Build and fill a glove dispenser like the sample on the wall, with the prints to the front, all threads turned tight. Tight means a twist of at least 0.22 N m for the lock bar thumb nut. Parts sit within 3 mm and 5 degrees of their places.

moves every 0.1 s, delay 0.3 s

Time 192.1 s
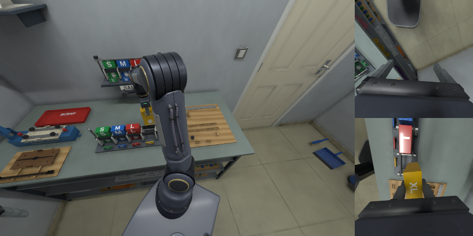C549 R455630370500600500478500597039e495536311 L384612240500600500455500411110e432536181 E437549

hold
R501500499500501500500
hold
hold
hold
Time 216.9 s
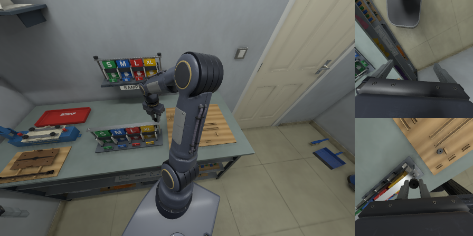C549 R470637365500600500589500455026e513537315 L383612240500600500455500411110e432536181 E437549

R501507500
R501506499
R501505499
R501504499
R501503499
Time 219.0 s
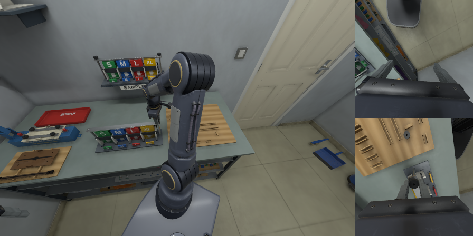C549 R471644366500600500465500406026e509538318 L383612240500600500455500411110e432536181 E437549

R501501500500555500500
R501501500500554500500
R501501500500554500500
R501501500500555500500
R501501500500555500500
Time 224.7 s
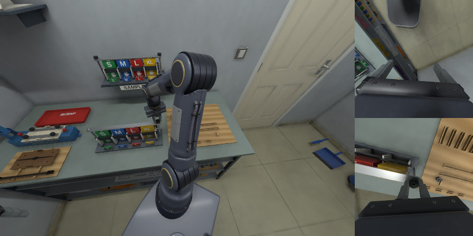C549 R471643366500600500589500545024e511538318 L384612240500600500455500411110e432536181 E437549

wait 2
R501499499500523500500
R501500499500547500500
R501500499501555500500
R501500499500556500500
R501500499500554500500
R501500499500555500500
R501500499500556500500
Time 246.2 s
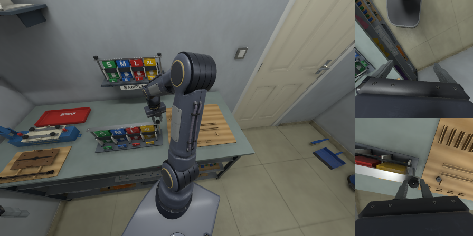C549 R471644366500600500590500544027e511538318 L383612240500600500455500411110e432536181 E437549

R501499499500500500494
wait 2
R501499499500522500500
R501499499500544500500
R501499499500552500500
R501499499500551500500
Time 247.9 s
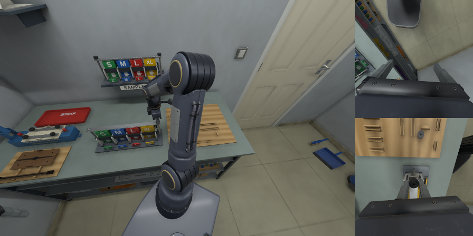C549 R471644366500600500505500400026e510538317 L384612240500600500455500411110e432536181 E437549

R501499500500551500500
R501499500500551500500
R501499500500552500500
R501499500500553500500
R501499500500553500500
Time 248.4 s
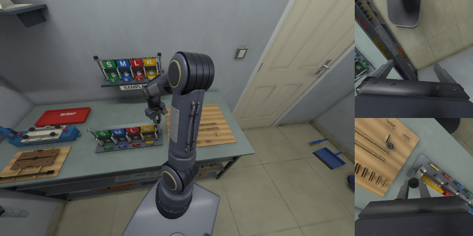C549 R471644366500600500420500440026e509538317 L384612240500600500455500411110e432536181 E437549

R501499500500552500500
R501499499500553500500
R501499499500553500500
R501500499500553500500
R501500499500552500500
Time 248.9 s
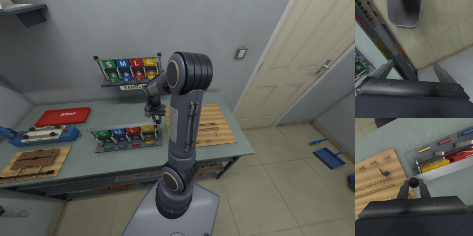C549 R471644366500600500406500533027e508537317 L383612240500600500455500411110e432536181 E437549

R500500498500552500500
R500499499500553500500
R501499499500553500500
R501499499500552500500
R501499499500553500500
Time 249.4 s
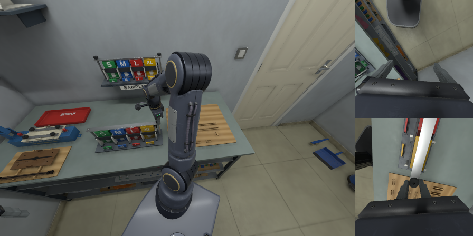C549 R471644366500600500475500597026e507537316 L383612240500600500455500411110e432536181 E437549

R501500500500550500500
R501500500500531500500
R501499500500512500500
R501499500500502500504
hold
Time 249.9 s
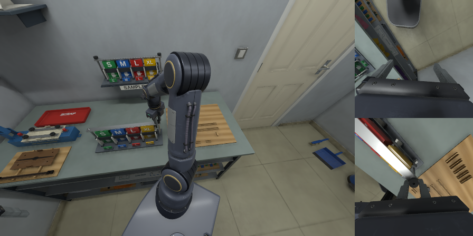C549 R471644366500600500562500578025e506537316 L383612240500600500455500411110e432536181 E437549

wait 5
R501499500500500500510
R501499500500500500509
hold
hold
hold
R500500499
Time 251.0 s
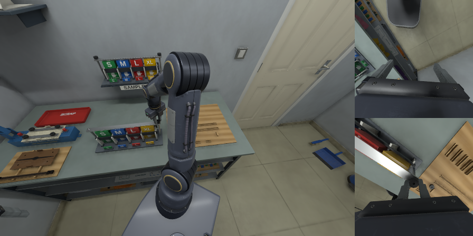C549 R471644366500600500566500575034e506537316 L383612240500600500455500411110e432536181 E437549

R500497499
R500491499
R501482499
R501471499
R502465500
R504465501500498500500
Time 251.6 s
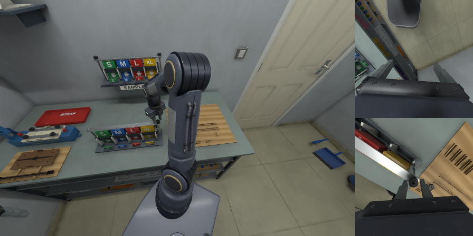C549 R471642366500600499566501575033e509536314 L383612240500600500455500411110e432536181 E437549

R509473505500495500509
R514489509500491500500
R519505512500488499500
R523519512500485499500
R526528511500483500500
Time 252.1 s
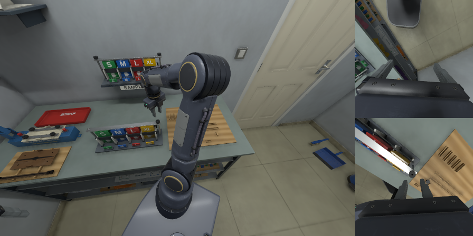C549 R473626368500600500562500579033e516536311 L383612240500600500455500411110e432536181 E437549

R527533508500483501500
R527535504501483500500
R526536499501483500500
R526537495500482500500
R525536492500482500500
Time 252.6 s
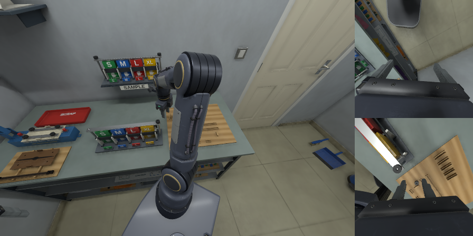C549 R486639374500600499536501593042e510537315 L383612240500600500455500411110e432536181 E437549

R525536488501483500500
R525536485501484500500
R522533484500485500500
R518528485500488500500
R512521489500492500500
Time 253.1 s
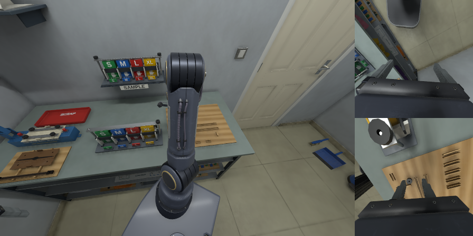C549 R500660370500600500504500600042e505540323 L383612240500600500455500411110e432536181 E437549

R507513493500495500500
R503507496
hold
hold
hold
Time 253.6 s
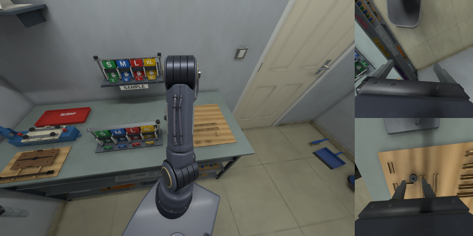C549 R507672365500600500488500599042e504544330 L383612240500600500455500411110e432536181 E437549

hold
R501504499
R501509499
R500513499
R500514500500500500494
R501512500
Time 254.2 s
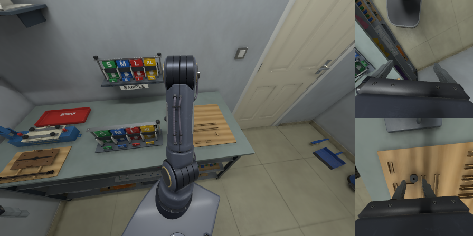C549 R507674365500600500488500599042e503545332 L383612240500600500455500411110e432536181 E437549

R501509499
R500504499501500501494
R500501499
R501499498500500500494
hold
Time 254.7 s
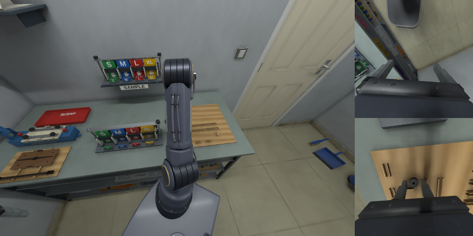C549 R507681365500600500488500599032e502549337 L383612240500600500455500411110e432536181 E437549

R500499499500500500494
hold
hold
R500495498500499500500
R499489496500497500494
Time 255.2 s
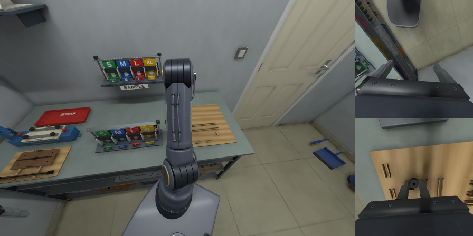C549 R507681365500600500488500599025e502549337 L383612240500600500455500411110e432536181 E437549

R494484491500492500500
R487481485500486500500
R480482477500478500500
R474485471500472500500
R470487468500468500500
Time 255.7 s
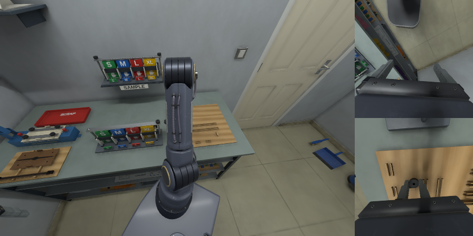C549 R504676362500600500479500598024e503544330 L383612240500600500455500411110e432536181 E437549

R470489469500467500500
R469489470500466500500
R469489472500466500500
R468489473499466501500
R468490475499467501500
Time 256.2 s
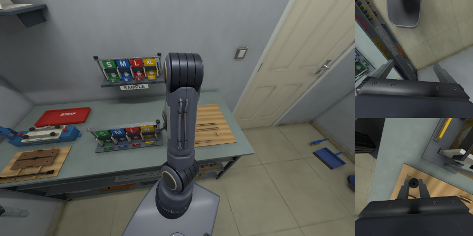C549 R489668347500600500430500571024e506538318 L383612240500600500455500411110e432536181 E437549

R468490477500466500500
R467489479500465500500
R468490481500467500500
R467490483499466500500
R467490485499466501500
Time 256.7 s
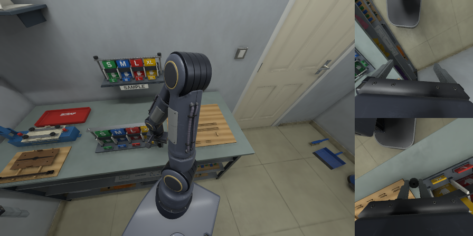C549 R471663334500600500401500514024e506537315 L383612240500600500455500411110e432536181 E437549

R467489487500466501500
R467489489500467500500
R466489491500466500500
R466490493500466500500
R466490495500466501500
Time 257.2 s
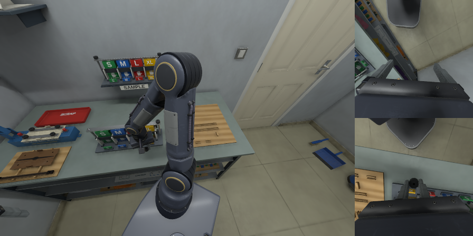C549 R453657326500600500413500451024e499537316 L383612240500600500455500411110e432536181 E437549

R465489497499466501500
R466489499500466500500
R466490501500466500500
R465490503500466500500
R465490505500465501500
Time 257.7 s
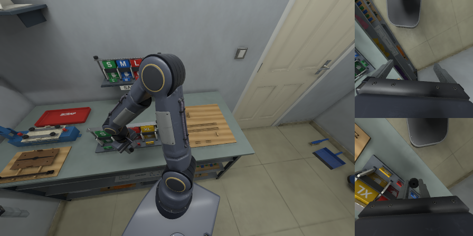C549 R434652323500600500460500409024e489539318 L384612240500600500455500411110e432536181 E437549

R465490506500466501500
R465489509500466501500
R464489511500465500500
R464489513500465500500
R465490513500466501500
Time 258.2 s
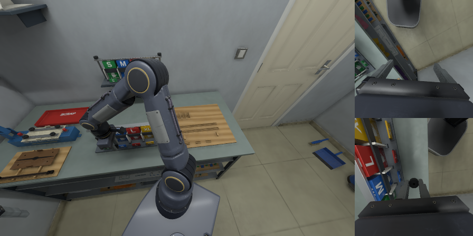C549 R414646325500600500523500403024e478545323 L384612240500600500455500411110e433536181 E437549

R464490516501466501500
R464490518501467501500
R463489520500466500500
R464489522500465500500
R463490523500466501500
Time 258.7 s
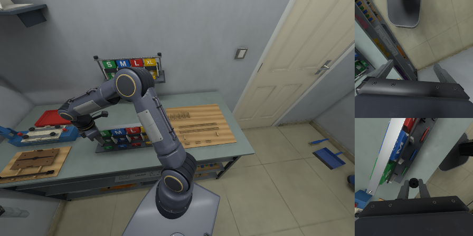C549 R394641334500600500577500436024e466554329 L384612240500600500455500411110e433536181 E437549

R465491524501468501500
R471494520501473501500
R477497516500478501500
R486501510500487501500
R494502505501493501500
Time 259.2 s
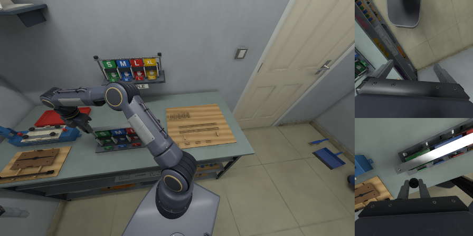C549 R375636346501600500600499493024e450570331 L384612240500600500455500411110e433536181 E437549

R498501501
R500499500
hold
hold
hold
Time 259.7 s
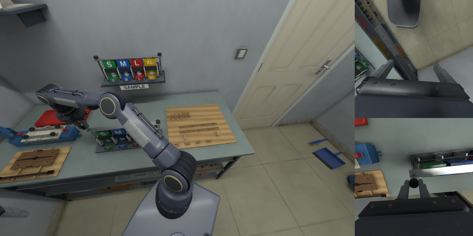C549 R369637350500600500599500511024e445576330 L384612239500600500455500411110e433536181 E437549

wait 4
R501499502
R501500505499500499500
R501502507
R501504506
R501505503
R501506500
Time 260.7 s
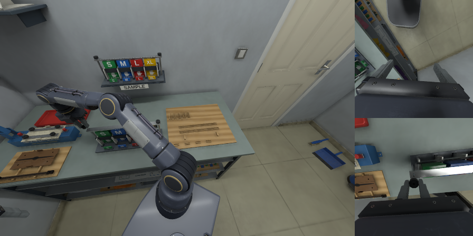C549 R369637351501600499599499511024e444578331 L384612240500600500455500411110e433536181 E437549

R501506499
R501505500
R501504500
R502503499
R502503499
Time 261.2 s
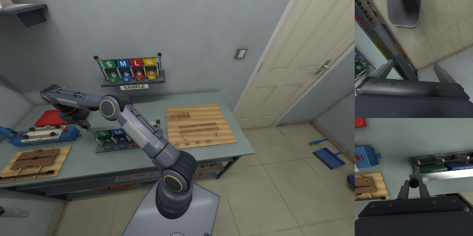C549 R369640353501600499599499511024e444579331 L384612239500600500455500411110e433536181 E437549

R501502500
R501501499
R501500499
hold
hold
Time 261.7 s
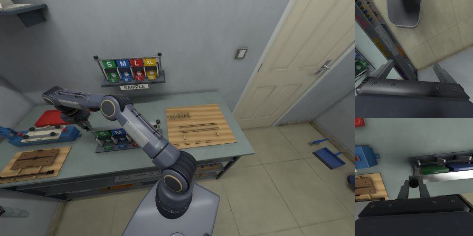C549 R369642353501600499599499511024e444579332 L384612239500600500455500411110e433536181 E437549

R501501499500523500500
R501503500500546500500
R501503499500554500500
R501502499501555500500
R501502499500555500500
